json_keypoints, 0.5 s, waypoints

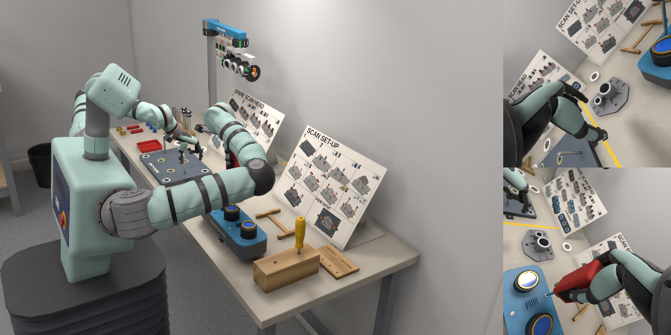R 495 57 1062, -1 -1 -100, 88 47 -1, 36, tips 15 13 105, 16 62 106, 2 62 106. L 443 300 969, -1 0 -100, -100 9 1, 40, tips 13 -3 105, 13 -75 105, 6 -37 62. Base. Camera -151 -1180 1746, 44 77 -46, 87 -49 1
{"right": {"points": [495.9, 57.8, 1181.9, 469.9, 43.5, 1062.2, 519.6, 69.8, 1061.5], "thumb": [14.9, 13.1, 105.1], "index": [16.1, 61.9, 105.7], "middle": [2.4, 62.1, 105.8]}, "left": {"points": [443.7, 299.6, 1089.0, 413.0, 302.8, 969.2, 473.1, 297.6, 968.8], "thumb": [12.9, -3.0, 105.0], "index": [12.8, -75.2, 105.5], "middle": [5.7, -36.7, 62.4]}, "base": [0.0, 0.0, 0.000]}

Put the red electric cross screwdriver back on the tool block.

{"right": {"points": [494.4, 58.8, 1189.9, 474.4, 47.9, 1070.2, 511.7, 67.4, 1069.6], "thumb": [15.8, 40.2, 98.1], "index": [16.2, 45.7, 101.8], "middle": [2.7, 52.8, 103.2]}, "left": {"points": [442.8, 299.2, 1089.4, 412.3, 302.2, 969.6, 471.8, 297.2, 969.2], "thumb": [12.6, -3.9, 104.9], "index": [12.7, -74.8, 105.3], "middle": [5.7, -36.7, 62.5]}}
